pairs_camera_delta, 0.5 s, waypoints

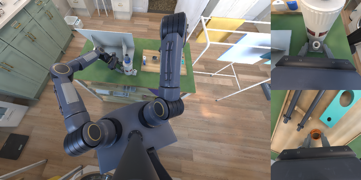R 251 -282 842, 0 38 92, 58 75 -31, 34. L -120 -188 813, 69 43 59, -24 90 -38, 51. Base. Camera 698, 0 -38 -92

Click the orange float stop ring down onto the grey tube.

R: position x=-38 y=-9 z=-57 rotation rx=+0.0 ry=+0.1 rz=-0.9 grip=-34 | L: position x=+1 y=+1 z=+2 rotation rx=+0.2 ry=-0.2 rz=-0.2 grip=-10 | base forward=+0 left=+0 turn_left=+0.0
